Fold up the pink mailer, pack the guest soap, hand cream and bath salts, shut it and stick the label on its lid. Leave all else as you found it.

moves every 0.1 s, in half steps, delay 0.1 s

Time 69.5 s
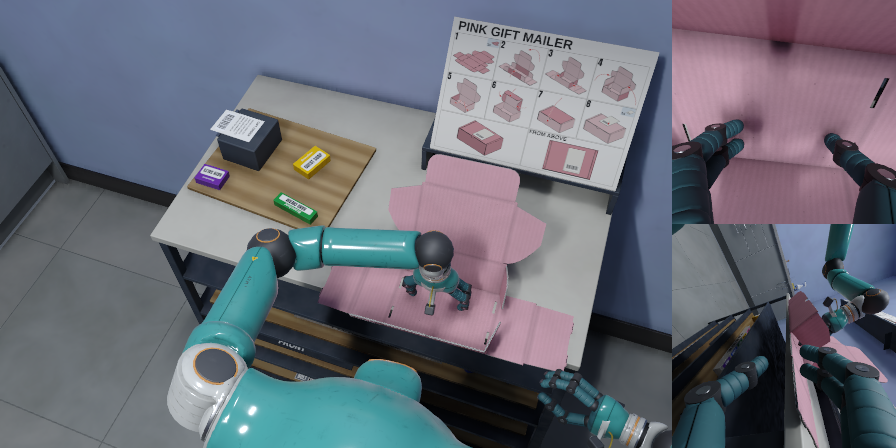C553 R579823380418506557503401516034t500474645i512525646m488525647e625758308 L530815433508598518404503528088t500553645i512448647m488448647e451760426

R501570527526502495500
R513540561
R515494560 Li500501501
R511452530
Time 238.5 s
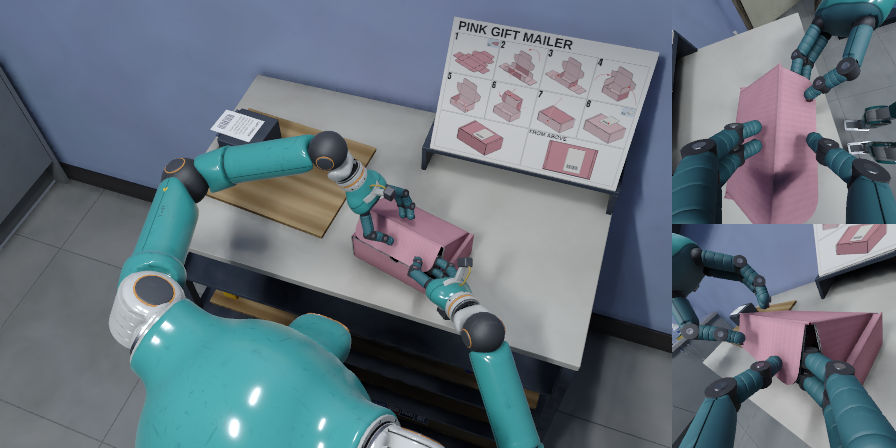C553 R523787436461537584585551516002t500489645i512510649m488506647e560800322 L511778454552585487444522420048t500533646i512468647m488468646e409749463

R498488492467498523500t500496500i500503499m500504499
R504488489470498521500t500492500i500511499m500510500
R536490469482498513500t500482500i500517498m500518500
R572496456492496506500t500473499i500520499m500522501
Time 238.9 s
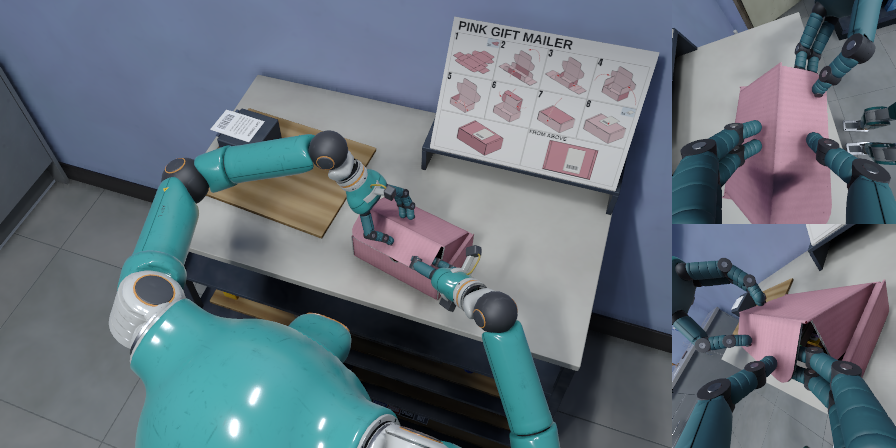C553 R526785433454547575576565506021t500479645i512519647m488516646e565795325 L510779454552584487445522420048t500533646i512468647m488468646e408749463

R590506488495492503500t500480499i500516499m500519500
R594514535492486502500t500494500 L502500499
R594518561490482503500
R590520568490482503500m500502500
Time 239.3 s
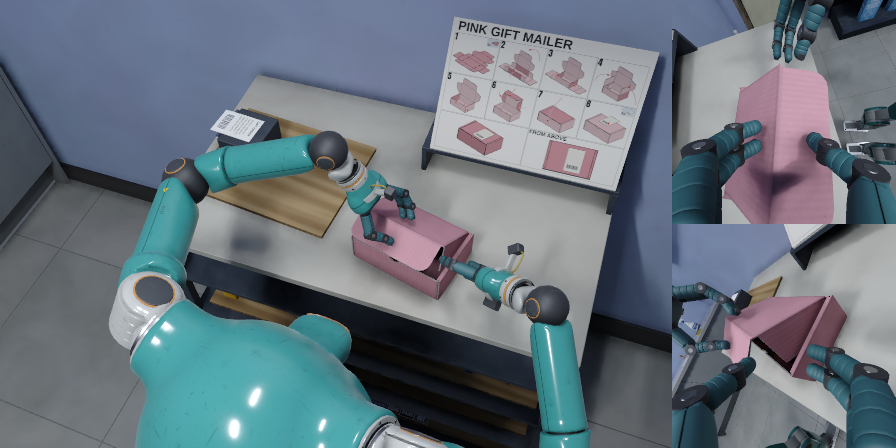C553 R546787436445550567574567510054t500463645i512534646m488534646e572788329 L510778453552585487445522420048t500534646i512468647m488468646e408749463

R569522578490484503500
R546524591490486503500
R516528599491486500500
R492528599491488500500 Lt500499500
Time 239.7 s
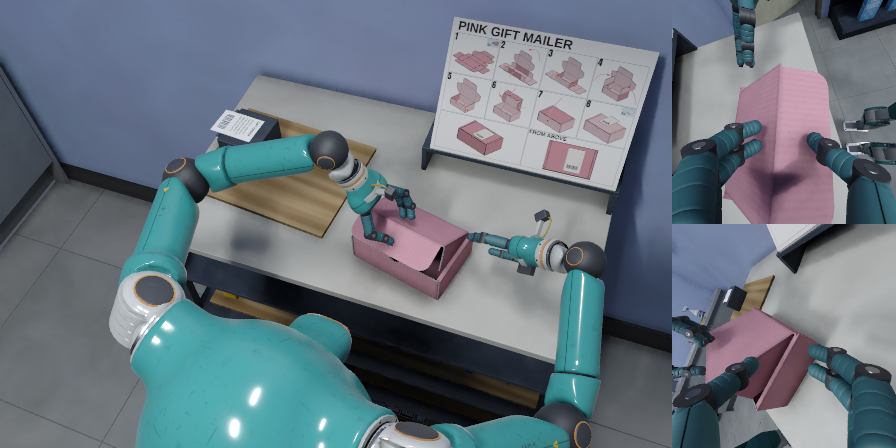C553 R556793455436553556570570515053t500464645i512535646m488534646e571778353 L511778454552585487445522420048t500534646i512468647m488468646e409749463

R458524589493492499500
R431520573
R422516555
R424512541
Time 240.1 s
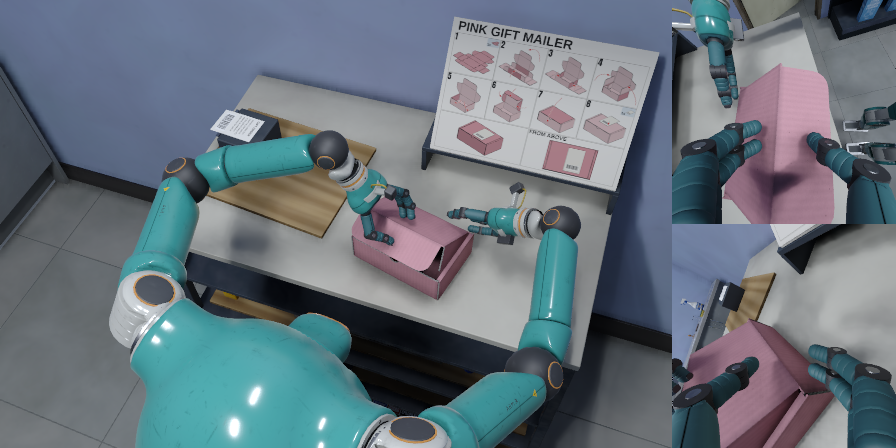C553 R543797471433554551569570515053t500464645i512535646m488534646e562774370 L510778454552585487445522420048t500533646i512468647m488468646e409749463

R438508523 L500500500t500499499
R455508508500500500500
R476506501
Lt500499500
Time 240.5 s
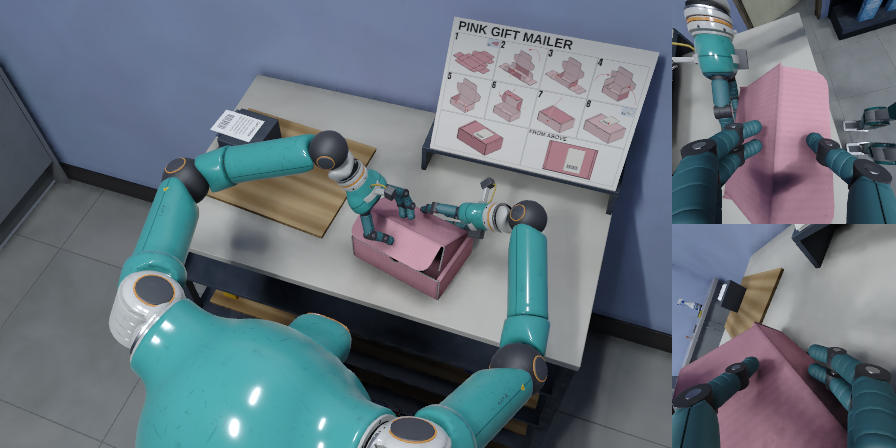C553 R533798474434555551570570515054t500464645i512535646m488535647e558776372 L510778454552585487445522420048t500533645i512468647m488468646e408749463

hold
hold
Rm500498500 L505502496512502492500
L509502491523502484500e484500499
L510502493528500480500
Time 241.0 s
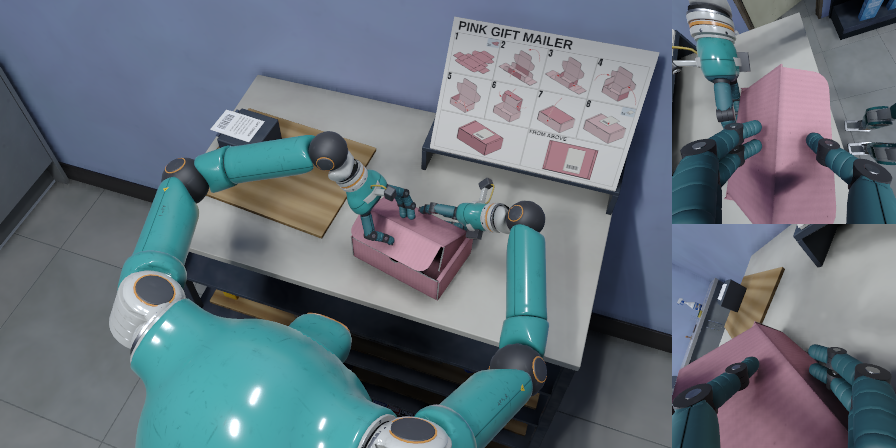C553 R532798474434555551570570515054t500464645i512535646m488535647e558776371 L511779453555583492445529422047t500533645i512468647m488468646e407749463

Rm500498500 L510502497526500481500
Rm500497500 L512510506523502482500t500499501
L517516516516500488500
L518522524500500500500
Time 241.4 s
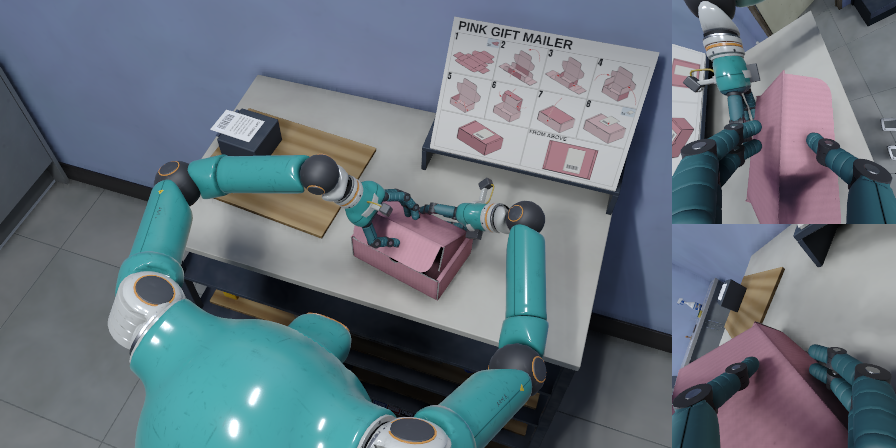C553 R532798474434555551570570515054t500464645i512535646m488536647e558776371 L514779453565576506449549429049t500534646i512468647m488468646e404752463

L519524526484500512500
L519528526476500518500
Rm500496500 L518528523476500518500
L511520514483498510500
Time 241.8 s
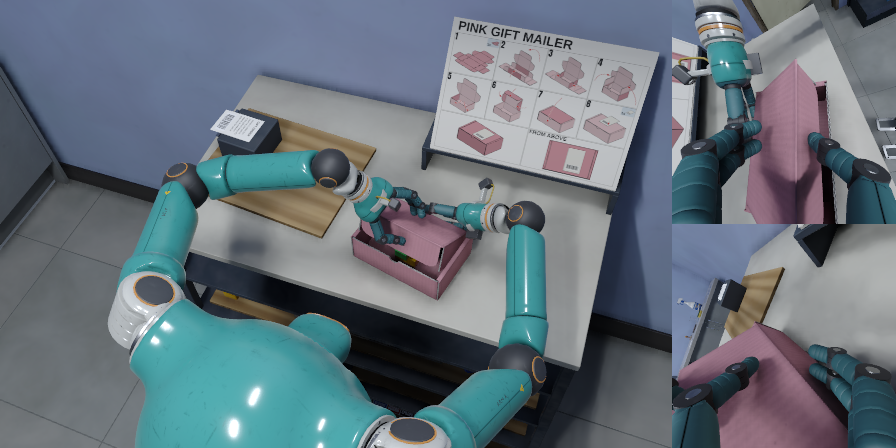C553 R532798474434555551570570515054t500464645i512535646m488536647e558776371 L517784458558581496445535424049t500535646i512468647m488468646e411752463

Rm500496500 Lt500496499
Lt500495499
hold
Lt500495499
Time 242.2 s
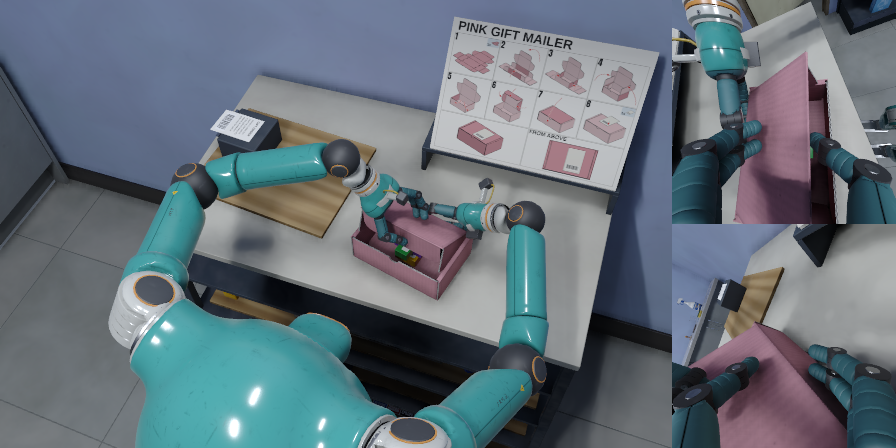C553 R533798474434555551570570515053t500464645i512535646m488535647e558776371 L518786459556583492445529422049t500535646i512468647m488468646e412753462

L501502502502500499500t500495499
L496506497509500496500t500495499
Rm500496499 L491510491517500490500
L487512486522500485500
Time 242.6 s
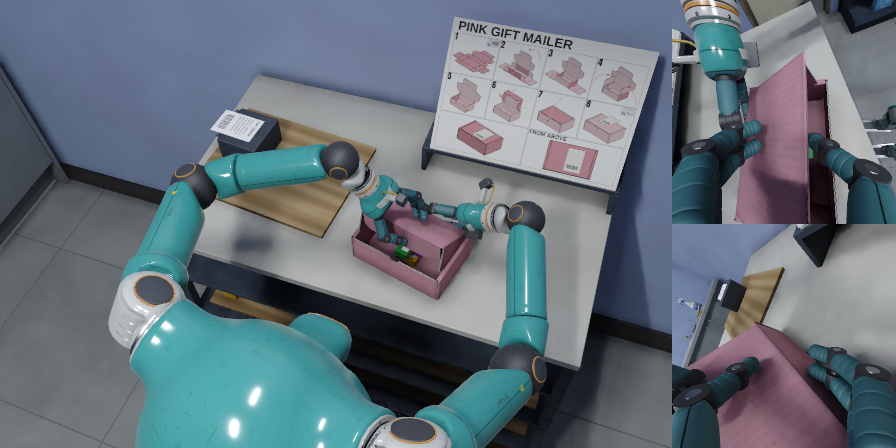C553 R533798474434555551570570515053t500464645i512535646m488535647e558776371 L517787458558582495445534424047t500533645i512468647m488468646e409754462

L485514483521498483500
L487514482519498484500
Rm500496500 L488516484516500488500
L493518490502500499500t500500501m500503500
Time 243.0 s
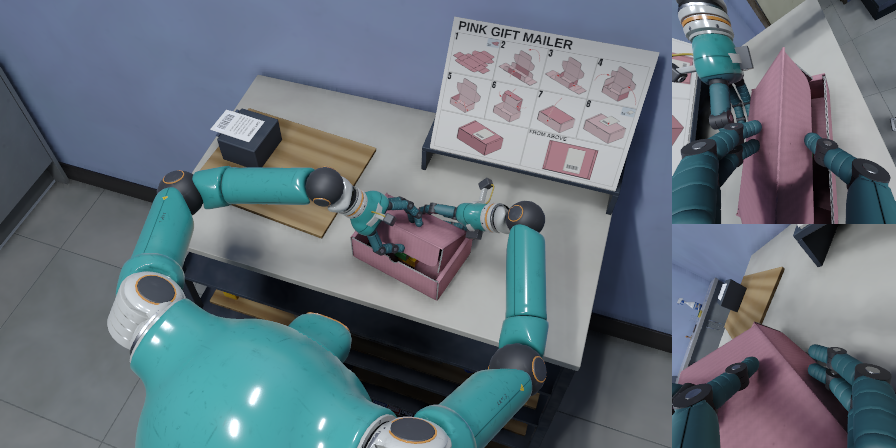C553 R532799474434555551570570515053t500464645i512535646m488534646e558776371 L514789454567574508451552430047t500530645i512468647m488465647e402758461

Rm500497500 L497518495486500511500m500505500
L498514496476500518500t500500501
L495512494472500520500t500499500m500507499e520482506
L492510488470500521500
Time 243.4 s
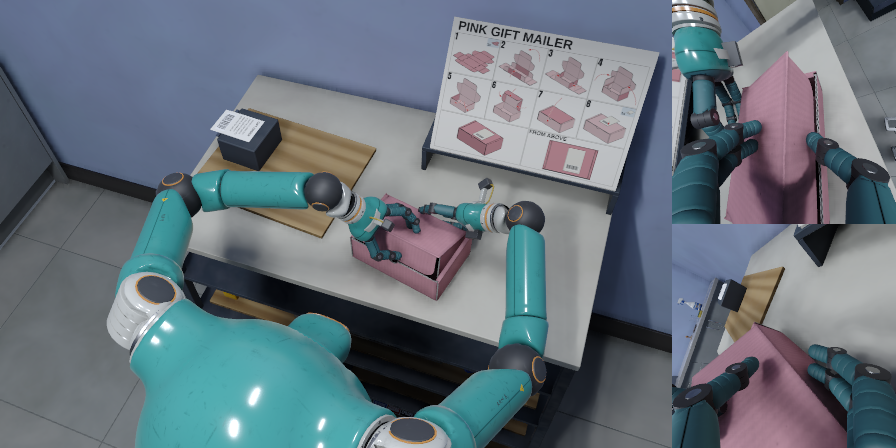C553 R532798474434555551570570515053t500464645i512535646m488534647e558776371 L513792453561579500447540425050t500533646i512468647m488465647e405756462

Rm500498500 L488512484468500522500m500507499
Rm500501500 L486520480470502521500t500501500m500508499
Rm500503500 L486528480474502519500
L491522486484500512500m500507500
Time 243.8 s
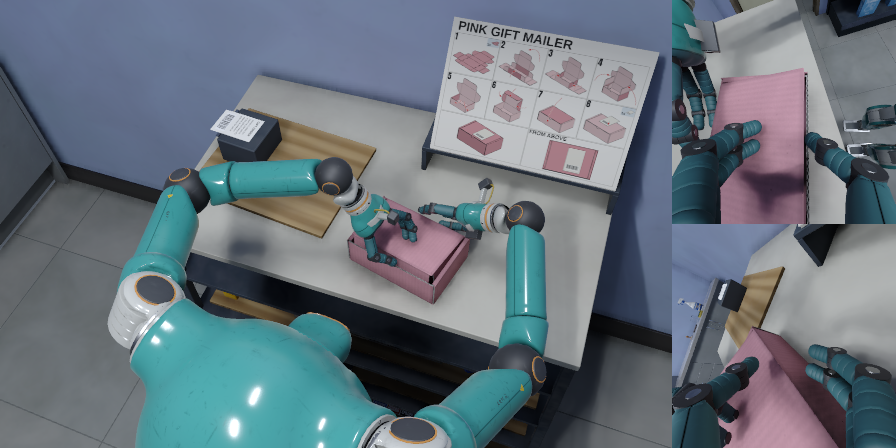C553 R532798474434554551569570515052t500464645i512535646m488532646e558776371 L511795449548586482443515419048t500532646i512468647m488467646e409756462

hold
L499504498m500504500
L499504498498500501500
R502496499t500503500i500497500m500497500 L497498499t500497500i500503500m500504500
R519474493501496497500t500511500i500489500m500488500 L490466507500500500500t500496499i500503499
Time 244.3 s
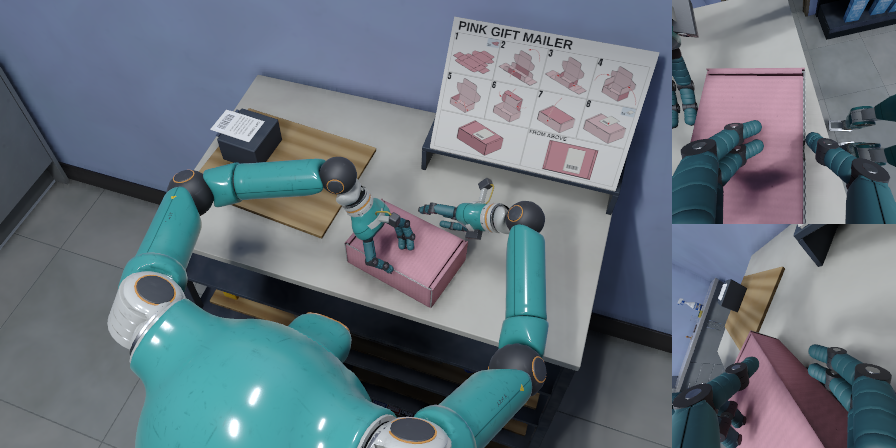C553 R532798474434554551569570515053t500464645i512535646m488534646e558776371 L510797448546586478443510419046t500533646i512468647m488470647e409757462

R535448485505492493500t500512500i500488500 L479428517504500498500t500492498i500507499m500505499
R529452477514480482500t500512500i500488500m500488500 L468432526510498497500t500499500i500501500m500498500
R512480470518466473500t500502500i500498500m500498500 L460466532512498497500
R501492471522458467500t500509497i500493498m500493498 L457484534510500497500t500503501
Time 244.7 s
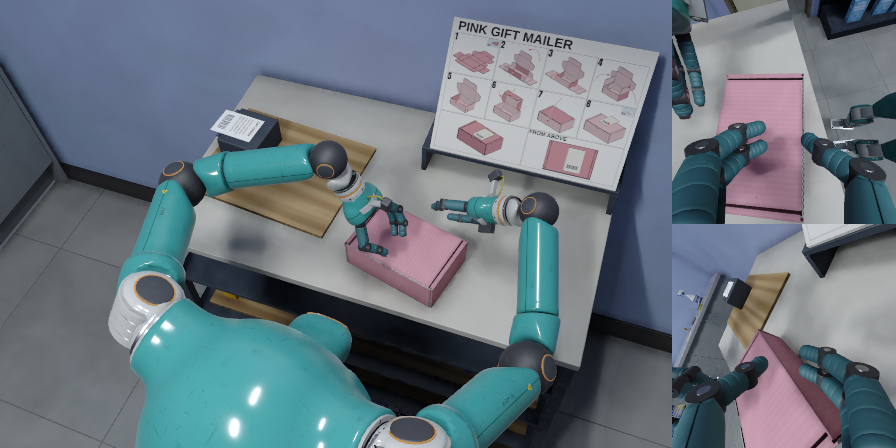C553 R538790470434557548574562528028t500477645i512522646m488522646e562771370 L504785452547587483443515419038t500528645i512472646m488473646e402750463

R500492471524458466500t500501500i500499500m500499500 L457484536510500497500
R502492468524458466500t500509498i500493499m500493499 L459484535512498497500
R501492466522458467500t500499502i500500501m500500501 L460486532511498495500
R500492469522458467500t500503500i500497500m500497500 L460486532511498495500
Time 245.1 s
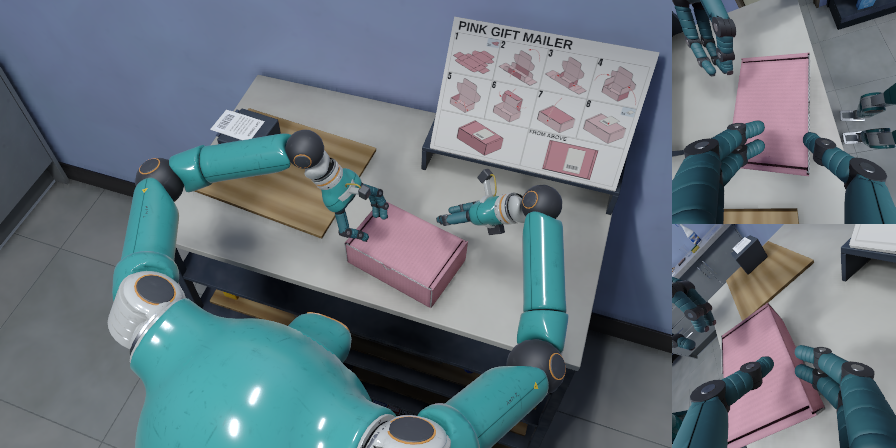C553 R538789463436567538572534561018t500483644i512518646m488517646e565769369 L495782460550586491445523420041t500530646i512471647m488471646e392747462

R500492469524458466500t500510497i500492498m500492498 L458486533512500497500
R499492470524458466500t500499501i500501501m500501501 L458486533510500497500e454478491
R500492469522458467500i500503501m500503501e521486483 L460486532510498497500
R500492467522458467500t500493502 L460486532512498497500
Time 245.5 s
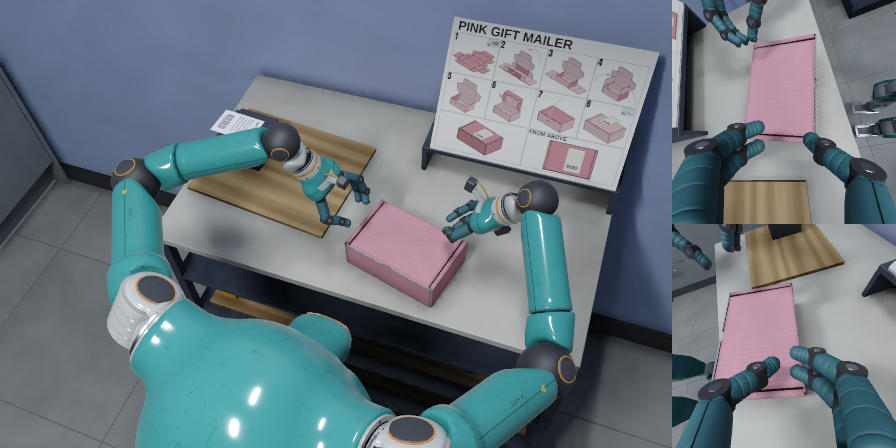C553 R538787456444576532553504584012t500485644i512515646m488515646e569766366 L486778468552585498446531422041t500530646i512471647m488471646e382743460

R500490467524458466500 L458484533511498495500
R498492468524458466500 L458486533509498496500
R499492470521460470500 L462488532510500497500
R499496480513474481500 L476492520508500498500
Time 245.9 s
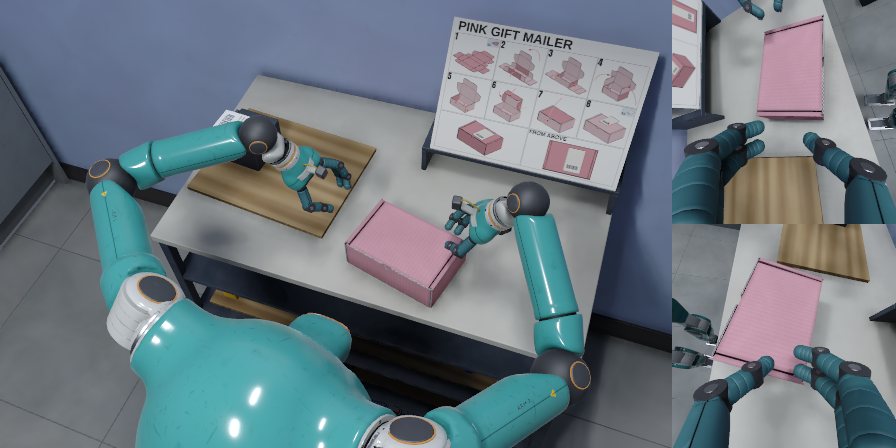C553 R538785449455584531522477595020t500481645i512519646m488518647e573764361 L477775475555583506448539424041t500530646i512471647m488471646e372740456

R501500493 L492496506
R500502500500498500500 L498500501
hold
hold
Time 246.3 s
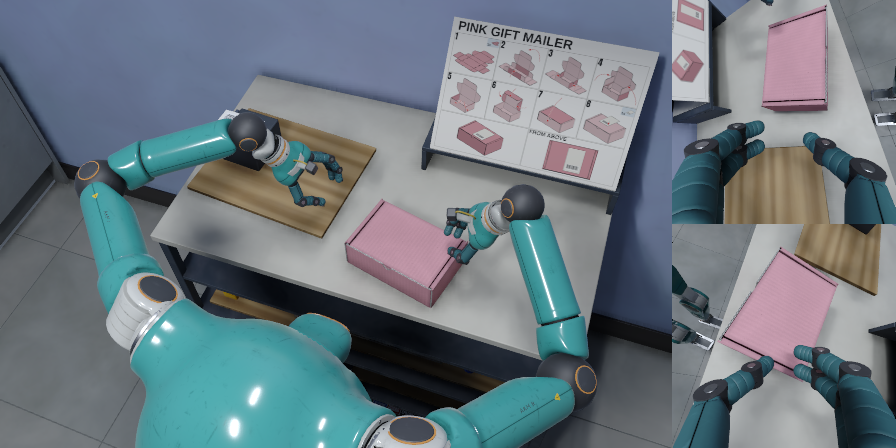C553 R538785447457585531513472595020t500480645i512519646m488518647e574764361 L475774477555583508448541425041t500530646i512471647m488471646e371739456

hold
hold
hold
R500500500 L502500499
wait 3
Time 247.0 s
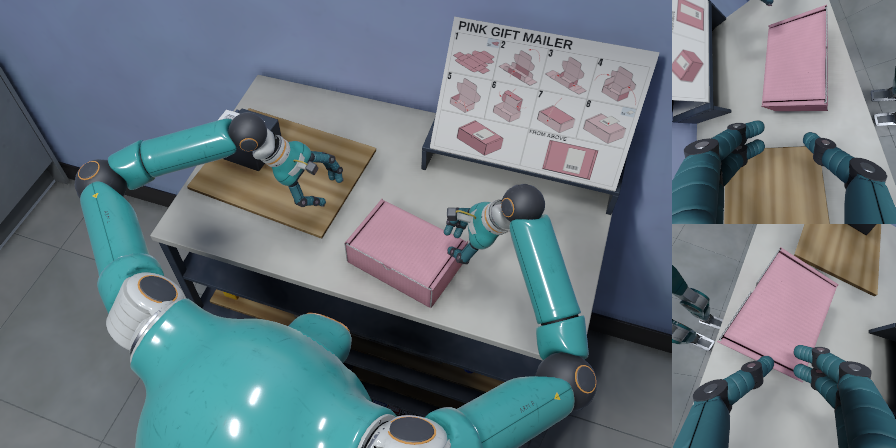C553 R538785447457585531513472595020t500480645i512519646m488518647e574764361 L475774476555583508448541425041t500530646i512471647m488471646e371739456

L501500502
L501500511501496497500
L499502529505490496500
L496504551507484492500e491494495
L493504572510478489500e488492493
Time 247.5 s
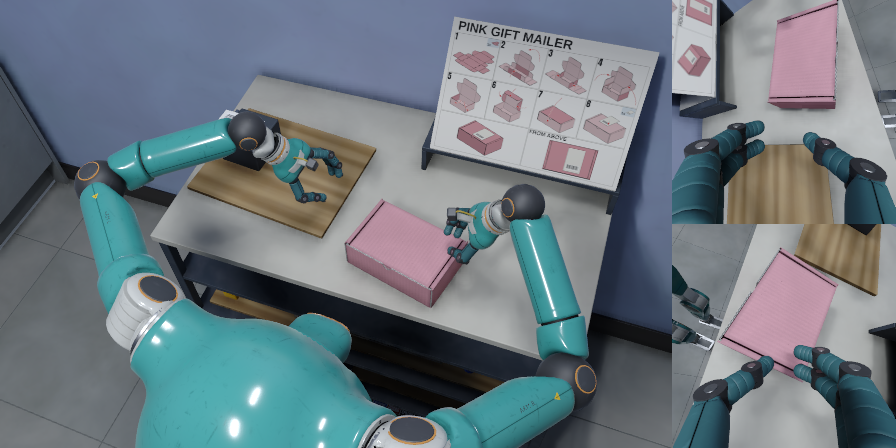C553 R538785447457585531513472595020t500480645i512519646m488518647e574764361 L475775483557581514455545423041t500530646i512471647m488471646e370739455

L485500594515472484500e485492492
L474500612520468482500e480492490
L462500625524466482500e479492488
L446492632531468481500e475490485
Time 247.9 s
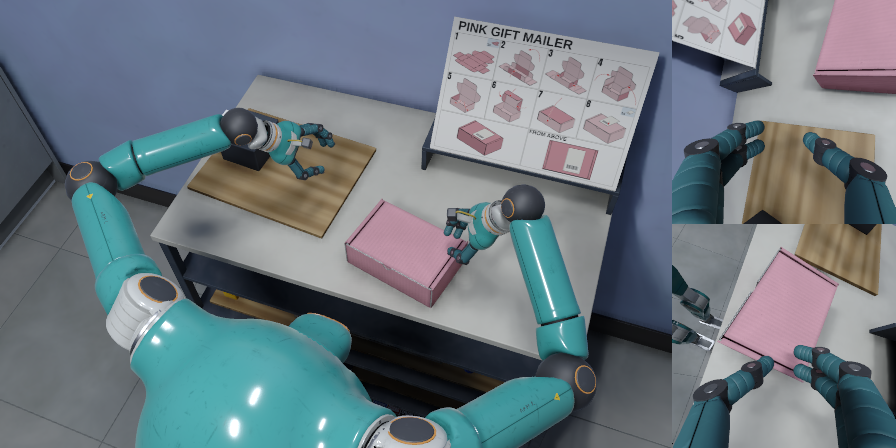C553 R538785447457585531513472595020t500480645i512519646m488518647e574764361 L469774507561570538480560423041t500530646i512471647m488471646e366738453

L429484634535470481500e472488483
L414484630536474483500e472488483
L404476619541480485500e471484481
L395474604542486491500e473486480
